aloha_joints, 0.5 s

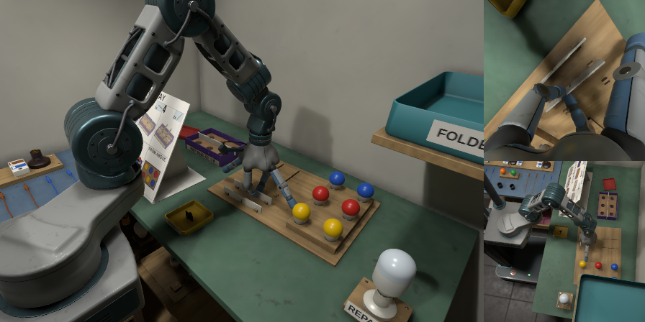R joints -28 39 31 113 0 35 -14, 562 5 35, 0 0 -100, 100 4 0, 0, tips 0 -9 158, 124 0 138, 0 10 159, -124 0 138. Torso joints 591. Base. Camera 40 -422 533, 63 59 -51, 70 -72 3
[-0.485, 0.688, 0.541, 1.979, -0.003, 0.619, -0.244, 0.00, 0.000, -0.009, 0.158, 0.124, 0.000, 0.138, 0.000, 0.010, 0.159, -0.124, 0.000, 0.138, 0.591, 0.000, 0.000, 0.000]

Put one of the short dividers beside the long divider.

[-0.538, 0.742, 0.386, 1.918, 0.002, 0.840, -0.052, 0.00, 0.000, 0.002, 0.151, 0.112, 0.000, 0.147, 0.000, -0.008, 0.147, -0.112, 0.000, 0.147, 0.590, 0.000, 0.000, 0.000]
